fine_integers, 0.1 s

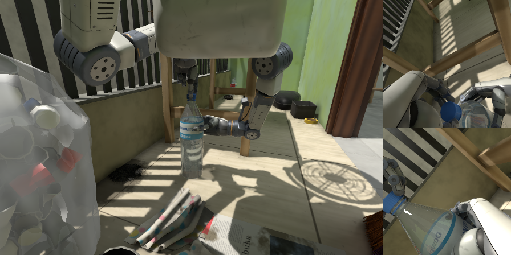R 155 -219 209, 68 74 -1, 74 -68 1, 75, tips 15 2 125, 21 92 125, 4 93 125, -12 92 122, -28 93 108. L 153 -220 321, 0 0 -100, -27 96 0, 24, tips 15 -27 123, 24 -66 125, 6 -67 124, -9 -40 63, -21 -39 57. Camera -92 381 427, 36 -87 -33, -93 -38 -1
15522,-21938,20865,-17367,-7693,-17327,7547,1547,208,12466,2114,9229,12532,393,9280,12533,-1208,9238,12169,-2789,9285,10787,15350,-22030,32114,4228,-31119,-70,2382,1487,-2750,12342,2388,-6585,12490,589,-6678,12439,-945,-4000,6324,-2101,-3905,5710

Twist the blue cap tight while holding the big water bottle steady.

15504,-21900,20875,-17347,-7672,-17323,6081,1593,1876,12467,2011,8433,12613,400,8885,12531,-1223,8911,12194,-2787,9214,10871,15359,-22048,32092,3481,-31212,-70,882,1888,-5950,11058,2165,-4987,11986,589,-5177,11838,-948,-4004,6121,-2030,-4006,5440
